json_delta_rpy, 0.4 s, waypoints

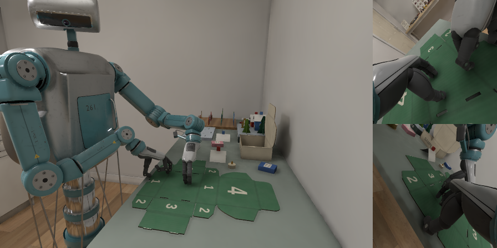R 353 44 10, 12 5 -99, 92 37 13, 40, tips 16 8 114, 15 83 114, 6 44 74. L 477 41 17, 1 0 -100, -9 100 -1, 51, tips 14 -14 124, 21 -80 126, 4 -80 125. Base. Camera 628 -704 412, -20 95 -23, 98 21 1

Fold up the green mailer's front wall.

{"right": {"position": {"x": 7.1, "y": -1.0, "z": 4.3}, "rotation": {"roll": 0.0, "pitch": -0.3, "yaw": -0.1}, "grip": 0.27, "thumb": {"thumb_x": -1.5, "thumb_y": 3.6, "thumb_z": -0.9}, "index": {"index_x": 0.0, "index_y": 0.1, "index_z": 0.0}, "middle": {"middle_x": 0.0, "middle_y": 0.0, "middle_z": 0.1}}, "left": {"position": {"x": -5.1, "y": 1.8, "z": -21.1}, "rotation": {"roll": 0.3, "pitch": 0.9, "yaw": -0.3}, "grip": 0.54, "thumb": {"thumb_x": 2.6, "thumb_y": -2.8, "thumb_z": 0.4}, "index": {"index_x": 0.6, "index_y": -4.6, "index_z": 0.6}, "middle": {"middle_x": -0.6, "middle_y": -1.5, "middle_z": 0.6}}, "base": {"forward": 0.1, "left": 0.0, "turn_left": 0.0}}
